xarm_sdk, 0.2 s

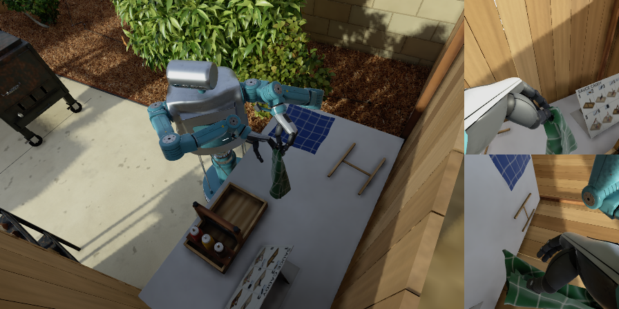R 427 222 288, 81 10 -58, -12 99 0, 48, tips 15 15 125, 24 78 126, 6 78 125. L 506 265 442, 42 -36 -83, -73 -67 -8, 0, tips 19 -44 121, 23 -56 126, 5 -37 120. Base. Camera 1123 79 1330, -59 -1 -81, 19 97 -15
right.set_servo_cartesian([427.2, 222.3, 288.2, 179.8, 54.4, -173.1])
right.set_gripper_position(421)
right.move_thumb(14.7, 15.5, 124.7)
right.move_index(23.9, 77.9, 125.7)
right.move_middle(6.4, 78.2, 125.5)
left.set_servo_cartesian([506.2, 264.7, 441.9, -174.4, -33.4, -50.5])
left.set_gripper_position(0)
left.move_thumb(19.0, -43.8, 121.5)
left.move_index(23.3, -56.2, 126.0)
left.move_middle(5.1, -36.7, 119.5)
base.move(0.0, 0.0, 0.0)

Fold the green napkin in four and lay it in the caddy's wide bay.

right.set_servo_cartesian([427.4, 223.6, 288.5, 180.1, 55.0, -172.1])
right.set_gripper_position(422)
right.move_thumb(14.9, 15.3, 124.8)
left.set_servo_cartesian([514.6, 268.9, 442.1, -180.4, -34.7, -38.4])
left.move_thumb(19.4, -65.0, 110.6)
left.move_index(18.9, -33.0, 114.9)
left.move_middle(5.2, -36.3, 119.5)
